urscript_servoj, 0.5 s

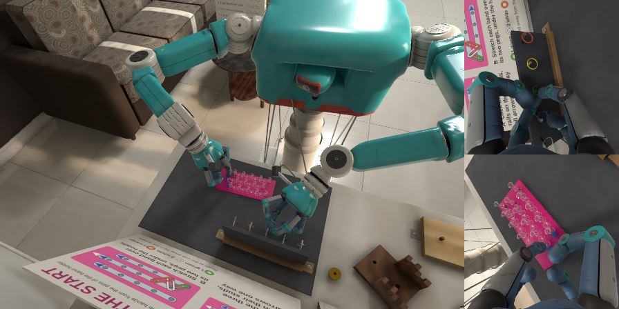R joints 64 68 -49 105 -74 72 -40, 474 -209 40, 3 52 -85, -3 -85 -52, 6, tips 0 0 123, 20 0 91, 0 19 91, -19 0 91. L joints 100 32 -94 91 -148 37 -47, 606 -62 59, 68 -53 -50, -72 -40 -56, 0, tips 0 3 120, 19 0 91, 0 -8 122, -19 0 91. Torso joints 294. Base. Camera 831 -58 649, -56 -21 -80, -27 96 -6
servoj([1.1256, 1.1870, -0.8624, 1.8396, -1.2946, 1.2501, -0.7054]) # right
rq_move(243) # right
set_thumb([0.000, 0.000, 0.123]) # right
set_index([0.020, 0.000, 0.091]) # right
set_middle([0.000, 0.019, 0.091]) # right
set_ring([-0.019, 0.000, 0.091]) # right
servoj([1.7414, 0.5587, -1.6409, 1.5930, -2.5854, 0.6443, -0.8227]) # left
rq_move(255) # left
set_thumb([0.000, 0.003, 0.120]) # left
set_index([0.019, 0.000, 0.091]) # left
set_middle([0.000, -0.008, 0.122]) # left
set_ring([-0.019, 0.000, 0.091]) # left
set_torso([0.294])
set_base([0.000, 0.000, 0.0000])

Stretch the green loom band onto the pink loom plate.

servoj([1.1166, 1.1693, -0.8852, 1.8278, -1.3191, 1.2480, -0.7050]) # right
rq_move(242) # right
set_thumb([0.000, 0.000, 0.124]) # right
set_middle([0.000, 0.020, 0.091]) # right
servoj([1.7140, 0.5933, -1.5268, 1.6669, -2.3888, 0.7188, -0.6409]) # left
set_thumb([0.000, 0.000, 0.118]) # left
set_index([0.019, 0.000, 0.090]) # left
set_middle([0.000, -0.001, 0.119]) # left
set_ring([-0.019, 0.000, 0.090]) # left
set_torso([0.291])
set_base([0.000, 0.000, -0.0003])
